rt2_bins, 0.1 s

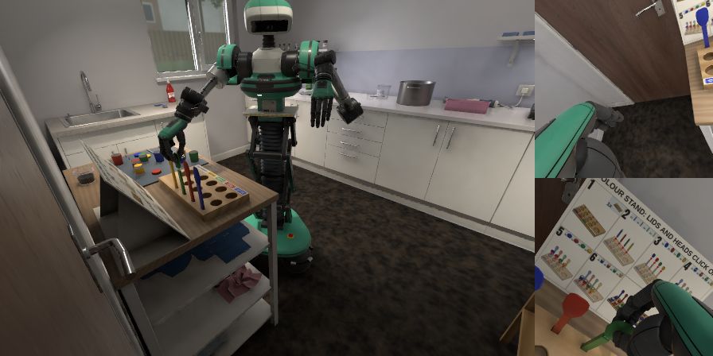R 630 -199 1030, 5 1 -100, 85 -53 3, 2, tips 14 38 124, 23 55 126, 5 56 124, -10 43 55, -22 42 50. L 419 267 1128, 0 0 -100, -100 0 0, 96, tips 15 12 123, 21 -106 124, 4 -106 125, -13 -107 122, -28 -104 102. Base. Camera 1315 304 1347, -86 -22 -46, -23 97 -3

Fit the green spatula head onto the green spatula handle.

0 128 128 126 128 128 128 255 128 128 128 128 128 128 128 128 128 128 128 128 128 128 128 128 128 128 128 128 128 0 128 128 128 128 128 128 128 128 128 128 128 128 128 128 128 128 128 128
